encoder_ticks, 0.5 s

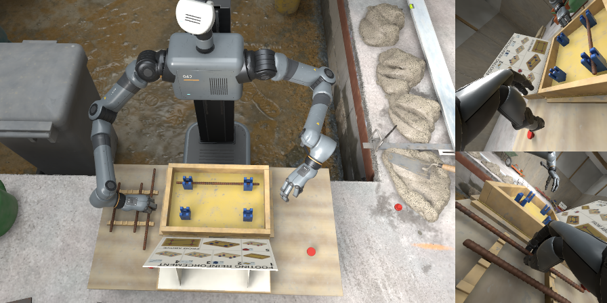R joints 22 52 -22 87 106 -78 -78, 524 -246 197, 0 25 -97, 0 97 25, 6, tips 17 35 123, 24 57 125, 6 58 124, -13 40 63. L joints -18 61 17 127 84 -51 -40, 501 343 339, 39 -4 -92, -58 77 -28, 66, tips 17 -5 124, 27 -88 125, 6 -88 125, -13 -40 66. Torso joints 583. Base. Camera 966 120 1609, -45 -2 -89, -3 100 -1
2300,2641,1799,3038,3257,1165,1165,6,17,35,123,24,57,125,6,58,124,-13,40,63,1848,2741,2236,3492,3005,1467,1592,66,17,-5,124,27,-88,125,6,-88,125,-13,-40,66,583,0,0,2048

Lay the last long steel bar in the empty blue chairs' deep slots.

2308,2716,1846,3148,3304,1163,1281,0,19,50,118,23,48,122,6,52,121,-13,41,58,1847,2740,2238,3493,3006,1467,1592,66,16,-5,124,27,-88,125,6,-88,125,-13,-40,66,583,0,0,2048
